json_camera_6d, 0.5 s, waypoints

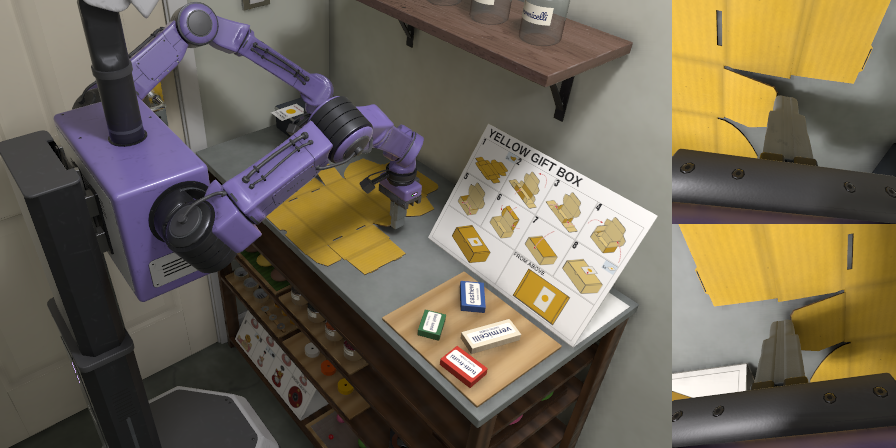R 147 -6 1524, 0 79 62, -60 -49 63, 0. L -50 -172 1731, -1 78 63, -60 -51 62, 0. Base. Camera 980, 1 -78 -62
{"right": {"position": [0.147, -0.006, 1.524], "rotation": [-0.803, 0.367, -0.470, -0.596, -0.494, 0.633], "gripper": 0.000}, "left": {"position": [-0.050, -0.172, 1.731], "rotation": [-0.803, 0.367, -0.469, -0.596, -0.507, 0.623], "gripper": 0.000}, "base": [0.000, 0.000, 0.000]}

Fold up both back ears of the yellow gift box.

{"right": {"position": [0.148, 0.013, 1.537], "rotation": [-0.802, 0.368, -0.471, -0.598, -0.500, 0.627], "gripper": 0.000}, "left": {"position": [-0.051, -0.155, 1.746], "rotation": [-0.804, 0.366, -0.469, -0.595, -0.501, 0.628], "gripper": 0.000}, "base": [0.000, 0.000, 0.000]}
